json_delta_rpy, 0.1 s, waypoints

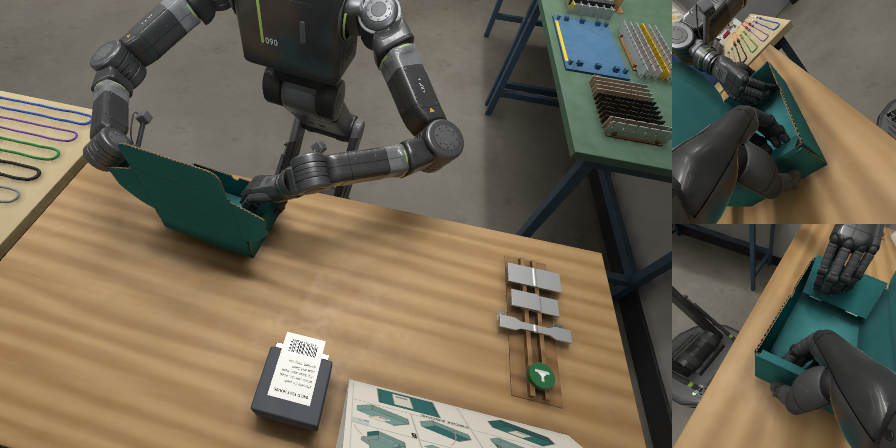R 434 -116 26, -37 -14 -92, -8 99 -12, 4, tips 19 38 122, 21 57 123, 5 58 123, -13 57 121, -27 59 109. L 427 106 52, 0 -9 -100, -2 100 -9, 40, tips 15 -21 124, 21 -75 125, 4 -76 125, -13 -73 122, -27 -75 110. Base. Camera 884 427 762, -55 -17 -82, -36 93 5

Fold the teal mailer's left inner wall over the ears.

{"right": {"position": {"x": -0.7, "y": 1.1, "z": -3.9}, "rotation": {"roll": 0.2, "pitch": 0.0, "yaw": 0.0}, "grip": 0.00, "thumb": {"thumb_x": -0.1, "thumb_y": 20.8, "thumb_z": -9.0}, "index": {"index_x": -0.7, "index_y": -8.9, "index_z": -3.3}, "middle": {"middle_x": 0.0, "middle_y": -2.7, "middle_z": -1.0}, "ring": {"ring_x": 0.4, "ring_y": -1.7, "ring_z": -0.2}, "little": {"little_x": -0.8, "little_y": 0.4, "little_z": 0.0}}, "left": {"position": {"x": -2.1, "y": 2.7, "z": -5.3}, "rotation": {"roll": -0.6, "pitch": 0.1, "yaw": 0.0}, "grip": 0.37, "thumb": {"thumb_x": 0.0, "thumb_y": -3.1, "thumb_z": -0.3}, "index": {"index_x": 0.0, "index_y": 2.6, "index_z": 0.0}, "middle": {"middle_x": 0.0, "middle_y": 2.1, "middle_z": -0.4}, "ring": {"ring_x": 0.0, "ring_y": 0.8, "ring_z": 0.0}, "little": {"little_x": 0.0, "little_y": 0.7, "little_z": 0.0}}, "base": {"forward": 0.2, "left": -0.3, "turn_left": 0.0}}
